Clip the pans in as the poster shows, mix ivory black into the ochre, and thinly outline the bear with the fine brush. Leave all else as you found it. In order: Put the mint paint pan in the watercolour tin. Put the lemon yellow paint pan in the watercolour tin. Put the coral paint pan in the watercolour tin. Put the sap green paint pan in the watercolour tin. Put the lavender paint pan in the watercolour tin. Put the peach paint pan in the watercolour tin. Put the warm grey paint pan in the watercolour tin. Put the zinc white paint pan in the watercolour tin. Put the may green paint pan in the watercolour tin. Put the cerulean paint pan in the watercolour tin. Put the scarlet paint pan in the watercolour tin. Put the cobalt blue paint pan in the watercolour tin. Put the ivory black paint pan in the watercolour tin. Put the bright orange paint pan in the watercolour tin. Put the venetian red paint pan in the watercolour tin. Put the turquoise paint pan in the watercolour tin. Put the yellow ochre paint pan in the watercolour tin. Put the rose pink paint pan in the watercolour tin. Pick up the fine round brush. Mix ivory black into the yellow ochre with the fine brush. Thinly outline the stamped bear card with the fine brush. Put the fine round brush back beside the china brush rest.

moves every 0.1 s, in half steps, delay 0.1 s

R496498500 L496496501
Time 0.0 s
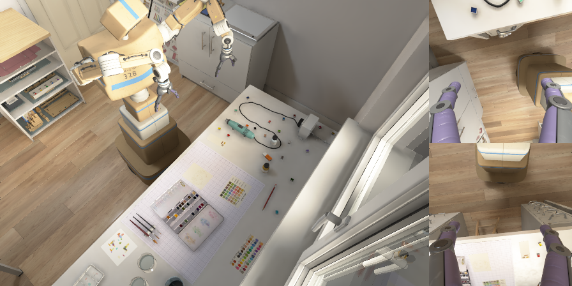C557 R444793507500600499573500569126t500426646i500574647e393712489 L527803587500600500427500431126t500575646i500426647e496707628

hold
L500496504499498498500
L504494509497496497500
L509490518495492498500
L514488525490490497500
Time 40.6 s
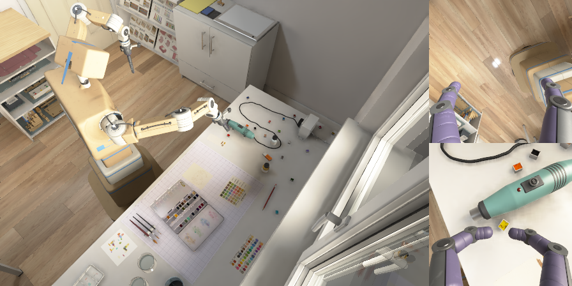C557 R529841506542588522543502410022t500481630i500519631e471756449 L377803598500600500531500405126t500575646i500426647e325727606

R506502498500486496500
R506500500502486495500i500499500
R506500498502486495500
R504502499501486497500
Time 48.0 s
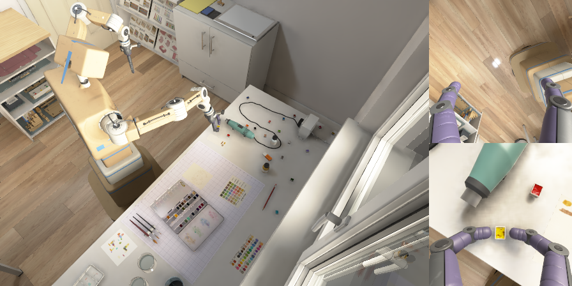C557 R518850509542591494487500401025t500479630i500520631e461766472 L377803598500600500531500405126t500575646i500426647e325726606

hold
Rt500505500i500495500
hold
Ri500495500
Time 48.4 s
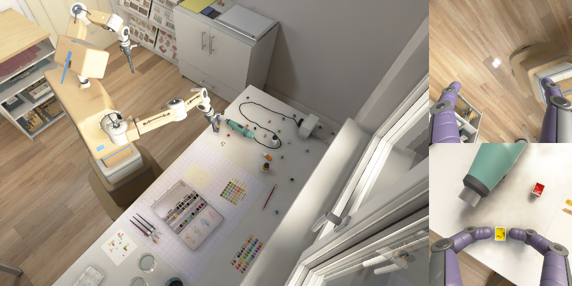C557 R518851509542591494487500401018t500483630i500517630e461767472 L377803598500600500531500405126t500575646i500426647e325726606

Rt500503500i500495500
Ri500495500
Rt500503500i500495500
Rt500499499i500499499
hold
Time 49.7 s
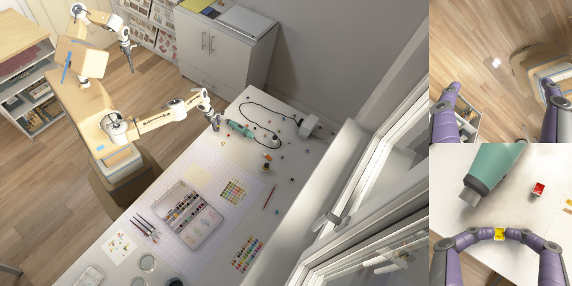C557 R518851509542591494487500401013t500484630i500513630e461767472 L377803598500600500531500405126t500575646i500426647e325726606

hold
hold
R498486490
R499472481500502500500
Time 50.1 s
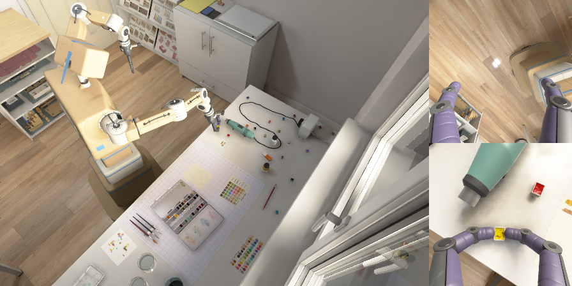C557 R518851509542591494487500401013t500484630i500513630e461766472 L377803598500600500531500405126t500575646i500426647e325726606

R503456469500504500500
R504450462500506500500
R504456462
R502468471501504502500
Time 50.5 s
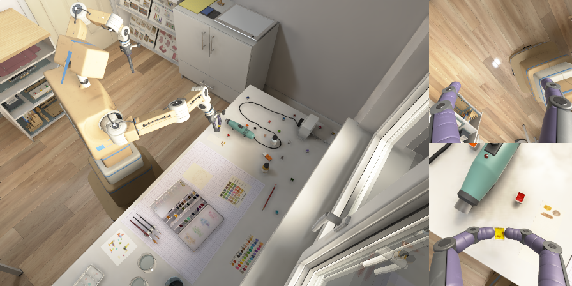C557 R519843503542590493484500401013t500484630i500513631e465761465 L377803598500600500531500405126t500575646i500426647e325726606

R500482483
hold
hold
hold
B498499497
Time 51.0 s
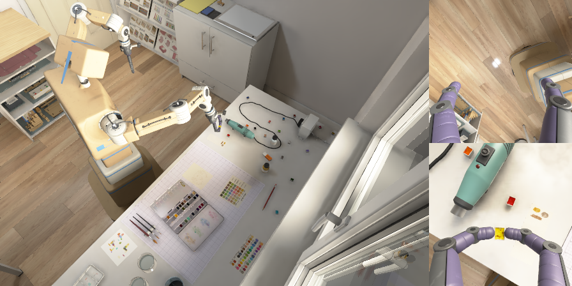C557 R520840501541591493483500401013t500484630i500513631e467758462 L377803598500600500531500405126t500575646i500426647e325726606

B492497487
B483494473
B474491459
B466489445
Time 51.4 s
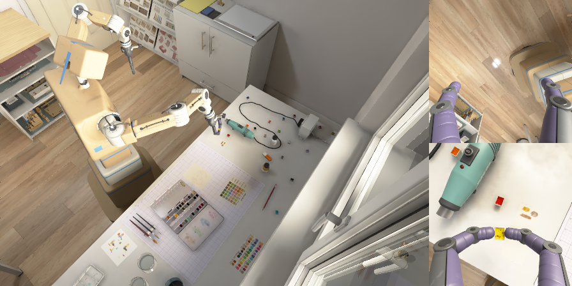C557 R519840492541591491479499402013t500484630i500513631e464758454 L380804594500600500528500404126t500575646i500426647e327726604

B460487435
B456486428
B453486423
B451485420
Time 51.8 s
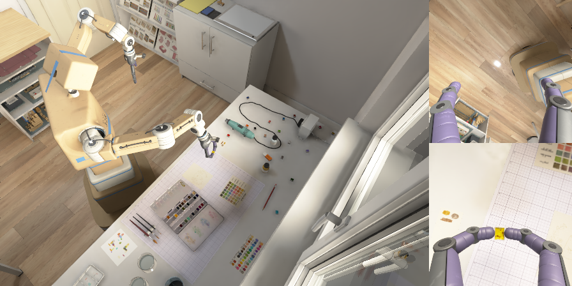C557 R508840449539591484463500407013t500484630i500513631e448758422 L389803573500600500511500401126t500575646i500426647e339726593

B453485424
B456486429
B463488438
B470490449
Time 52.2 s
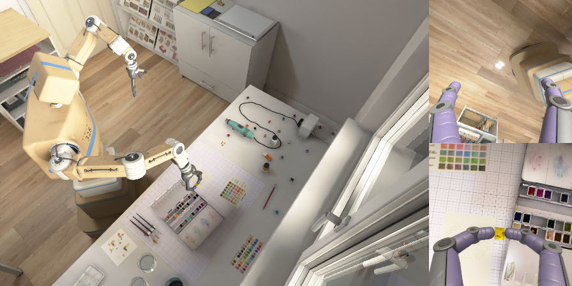C557 R485840399535591477444500417013t500484630i500513631e420758386 L395803546500600500489500401126t500575646i500426647e352726576

B477492463
B486495477
hold
hold
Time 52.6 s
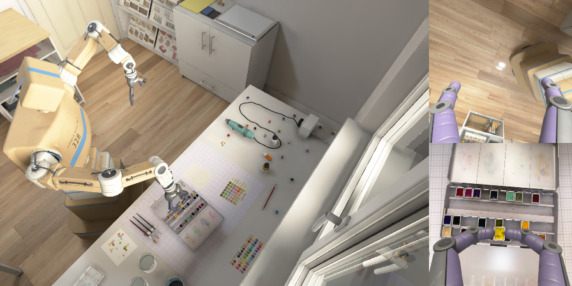C557 R468840376532591473435500424013t500484630i500513631e403758370 L397803532500600500478500402126t500575646i500426647e357726567

hold
hold
hold
R495496498
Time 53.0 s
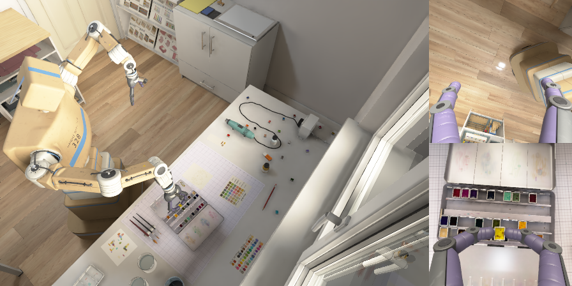C557 R469840376531591472434500425013t500484630i500513631e403758370 L397803532500600500477500403126t500575646i500426647e357726567

hold
hold
hold
R490504480500502500500
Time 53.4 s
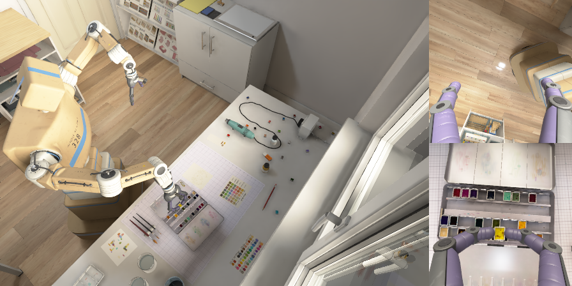C557 R469840376532591472434500425013t500484630i500513631e403758370 L397803532500600500478500403126t500575646i500426647e357726567

R483512464500506500500
R482518460500506500500
R488516470500504500500
R491510484500502500500
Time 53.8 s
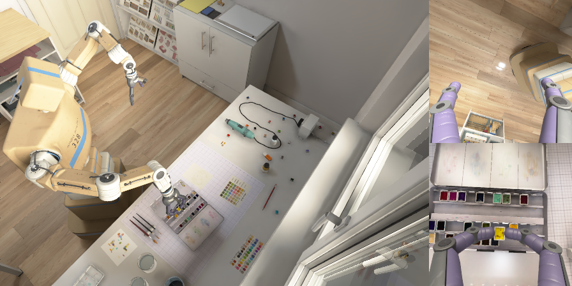C557 R467842370531591471432500426013t500484630i500513631e402759365 L397803532500600500478500403126t500575646i500426647e357726567

hold
hold
hold
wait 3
R498506501
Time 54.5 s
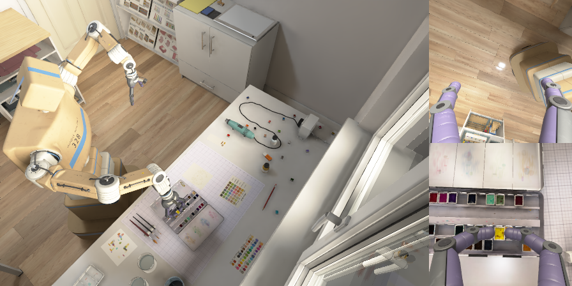C557 R466844368530591471432500427013t500484630i500513631e402759364 L397803532500600500478500403126t500575646i500426647e357726567

R498516501
R498516501
R498508501
R496504500
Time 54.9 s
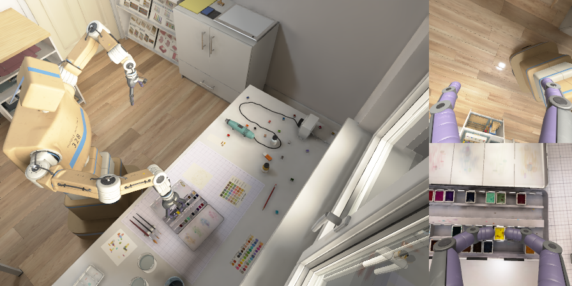C557 R466847369530591471432500427013t500484630i500513631e402761365 L397803532500600500478500403126t500575646i500426647e357726567

R496500500
hold
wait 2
Rt500499500i500499500
Rt500498500i500502500
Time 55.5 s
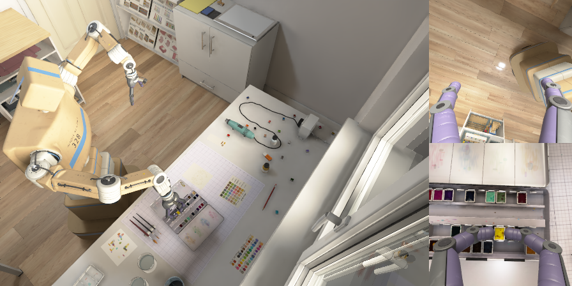C557 R466847369530591471432500427013t500484630i500513630e402762365 L397803532500600500478500403126t500575646i500426647e357726567

Rt500497500i500503500
hold
Rt500499500
Rt500501500
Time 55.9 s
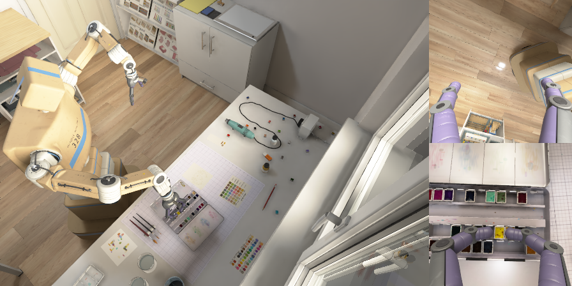C557 R466847369530591471432500427017t500481630i500515630e402762365 L397803532500600500478500403126t500575646i500426647e357726567

Ri500502501
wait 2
R497494499t500502500i500499500
R497490499t500504499i500495498
Rt500504498i500494497
R496494501t500503498i500494497
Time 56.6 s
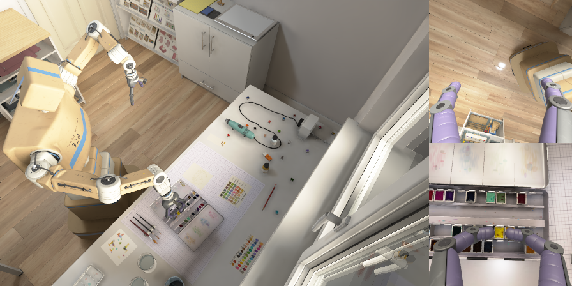C557 R466847369530591471432500427012t500484629i500513629e402761365 L397803532500600500478500403126t500575646i500426647e357726567

Rt500499501i500501501
Rt500500501i500500501
R498498501t500503502i500498503
Rt500505501
Rt500505500i500496501
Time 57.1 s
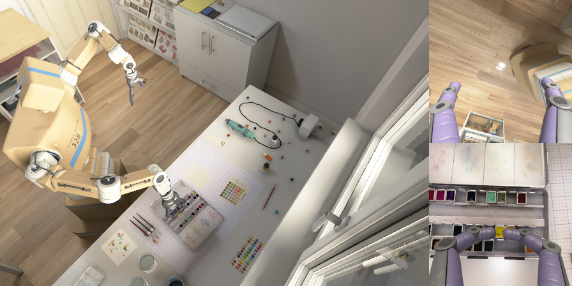C557 R466846369530591471432500427008t500486630i500511629e402761365 L397803532500600500478500403126t500575646i500426647e357726567

Rt500505500i500495500
Rt500504500
R497498499t500504500i500497500
R497502499t500500499i500498499
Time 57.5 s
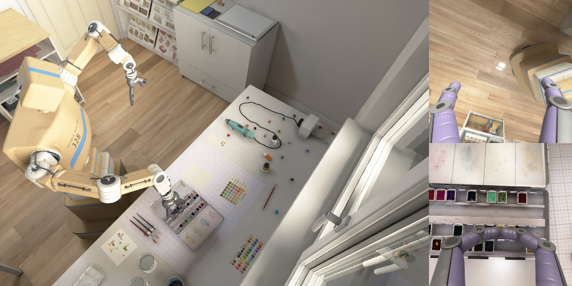C557 R466847369530591471432500427000t500492630i500506631e402761365 L397803532500600500478500403126t500575646i500426647e357726567

R496506500t500501498i500495497
R496506500
Rt500504498i500493496
R497502499
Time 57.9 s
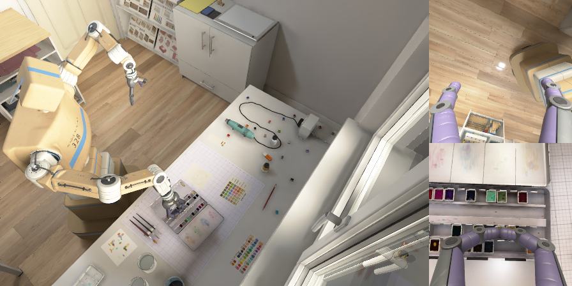C557 R466848369530591471432500427000t500492629i500505630e402762365 L397803532500600500478500403126t500575646i500426647e357726567

hold
hold
R496488500
R496470500
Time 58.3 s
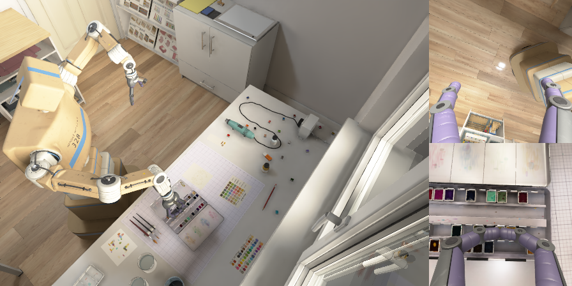C557 R466848369530591471432500427000t500493629i500505630e402762365 L397803532500600500478500403126t500575646i500426647e357726567

R497452499499502498500t500501499i500497498
R497444499t500497500i500503500
R498442501t500493501i500509501
R497446499t500495501i500508501
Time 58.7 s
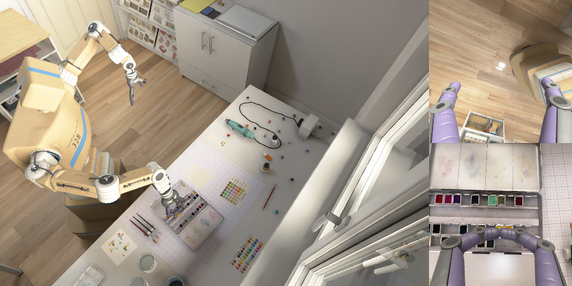C557 R466840369531590471431500427000t500492629i500505630e402757364 L397803532500600500478500403126t500575646i500426647e357726567

R497452499t500494500i500508500
R496462500t500496500i500505500
R496476501
Rt500499500
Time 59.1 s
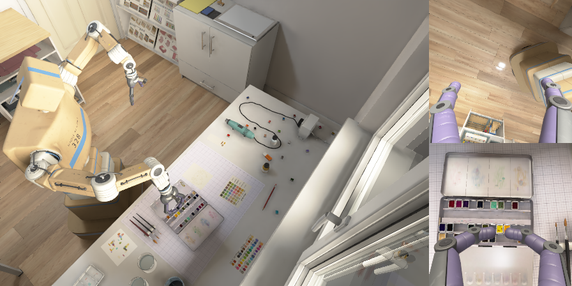C557 R466831369531591471431500427013t500484630i500514630e401752363 L397803532500600500478500403126t500575646i500426647e357726567

R497496499
hold
hold
hold
B501500501
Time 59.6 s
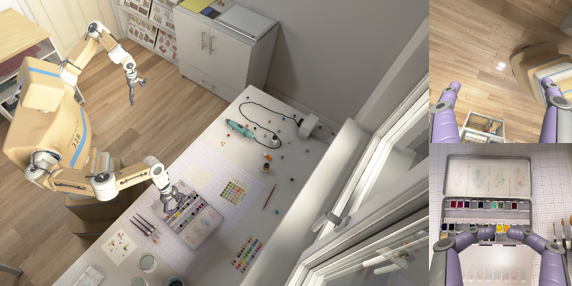C557 R466830369531591471431500428016t500483630i500516631e401751363 L397803532500600500478500403126t500575646i500426647e357726567

B504500504
B508500508
B512500512
B516500517
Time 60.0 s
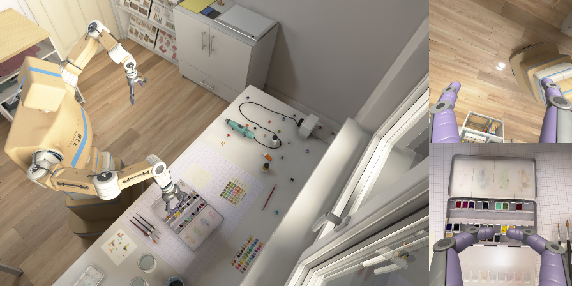C557 R471830372531591471433500426016t500483630i500516631e406752366 L398803534500600500480500402126t500575646i500426647e357726568

B520501521
B524501525
B528501529
B532501533
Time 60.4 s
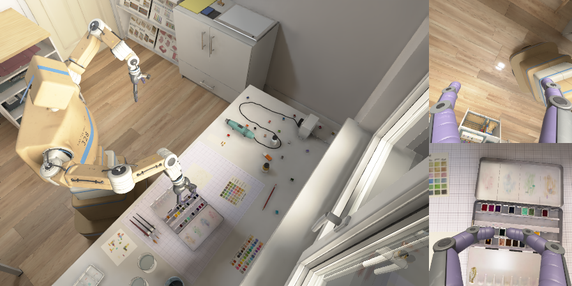C557 R482830383533591473437500422016t500483630i500516631e416752371 L401803540500600500485500401126t500575646i500426647e358726571

B535502536
B538502539
B541502542
B543502544
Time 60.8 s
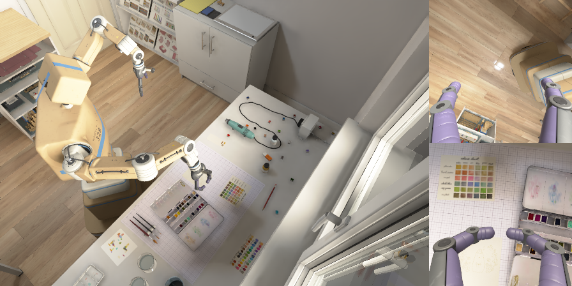C557 R506830407536591477447500415016t500483630i500516631e443752389 L406803553500600500497500400126t500575646i500426647e359726579

B545503546
B546503547
B547503549
B548503550
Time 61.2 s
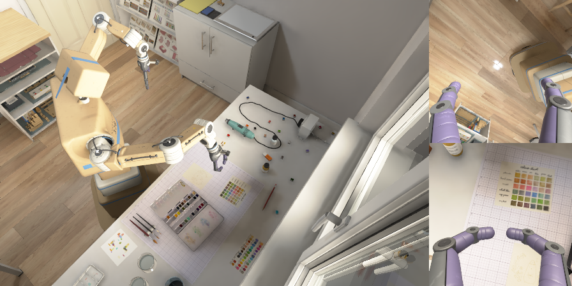C557 R525830433538591482457500410016t500483630i500516631e462752405 L409803567500600500509500400126t500575646i500426647e360726586

B549503550
B548503549
B549503550
B548503550
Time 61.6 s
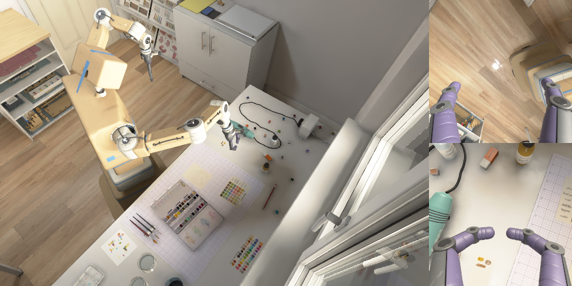C557 R545830467540591487470500405016t500483630i500516631e486751430 L410803583500600500523500403126t500575646i500426647e359726595

B547502548
B545502546
B542502543
B539502541
